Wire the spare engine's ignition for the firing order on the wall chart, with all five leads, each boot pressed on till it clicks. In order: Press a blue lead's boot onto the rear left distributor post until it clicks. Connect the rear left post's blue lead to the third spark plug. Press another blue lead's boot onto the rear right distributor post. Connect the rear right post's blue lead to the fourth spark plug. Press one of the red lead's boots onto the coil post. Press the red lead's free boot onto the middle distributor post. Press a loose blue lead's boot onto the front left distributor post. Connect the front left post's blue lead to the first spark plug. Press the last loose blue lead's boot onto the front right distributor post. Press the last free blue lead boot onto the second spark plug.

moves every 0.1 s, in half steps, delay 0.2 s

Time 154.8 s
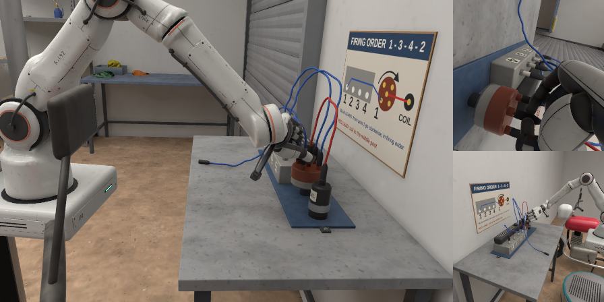C519 R562584481583547530466501594000t525552653i526581656m509564589r485561580l468559572e442483441

R499516498
R499518498
R499520496
Rt503517491
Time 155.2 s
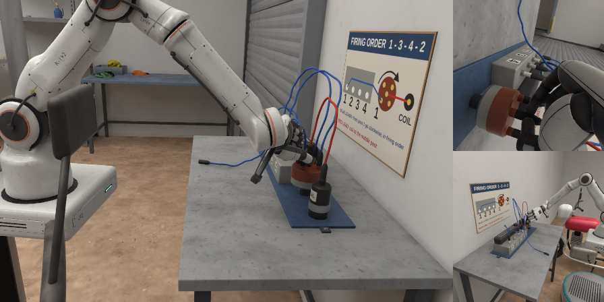C519 R562585481583547531465500594000t524552654i526581656m509564589r485561579l468559572e444484441

hold
hold
hold
R499508498t503513494i503486493
R500500500t501504498i501495498
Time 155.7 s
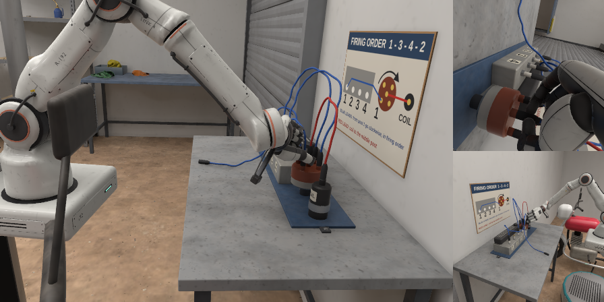C519 R562585481582547531465500594000t523552653i526581656m509564589r485561579l468559572e444484441

R500500500500500500500t500499500i499500500
R499500498t500499500i500501500
Rt500499500i500502500
R500498500t500498500i500502500
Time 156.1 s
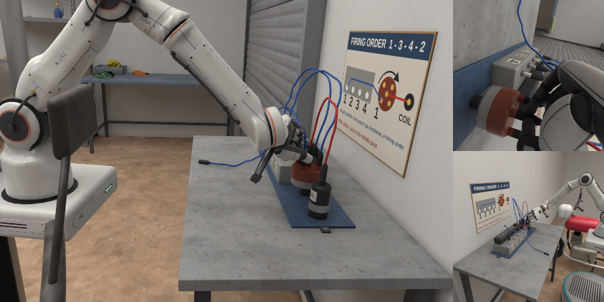C519 R562585481582548531465500594002t523550653i526583656m509564589r485561579l468559572e443484441

Rt500494501i499505500m500499503r500499502l500499502
Rt501493501i499506500m500499508l500500504
Rt501496501i499504500m500497510r500497508l501499505
Ri500501500m500499510r500498505l502497508
R495496498t501499500i500501500m500500508r501496506
